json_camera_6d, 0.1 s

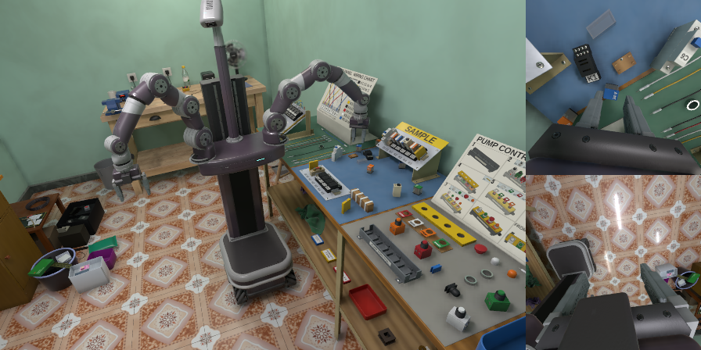R -521 80 1223, 10 86 51, -94 24 -22, 94. L 512 -189 1602, 9 86 50, -90 -15 42, 38. Base. Camera 776, -10 -86 -51
{"right": {"position": [-0.521, 0.080, 1.223], "rotation": [0.314, 0.456, -0.833, -0.944, 0.244, -0.222], "gripper": 0.094}, "left": {"position": [0.512, -0.189, 1.602], "rotation": [-0.434, 0.489, -0.757, -0.896, -0.146, 0.419], "gripper": 0.038}, "base": [0.000, 0.000, 0.000]}

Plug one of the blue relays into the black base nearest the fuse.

{"right": {"position": [-0.522, 0.080, 1.223], "rotation": [0.314, 0.456, -0.833, -0.944, 0.244, -0.222], "gripper": 0.094}, "left": {"position": [0.512, -0.186, 1.605], "rotation": [-0.436, 0.497, -0.750, -0.894, -0.142, 0.426], "gripper": 0.038}, "base": [0.000, 0.000, 0.000]}
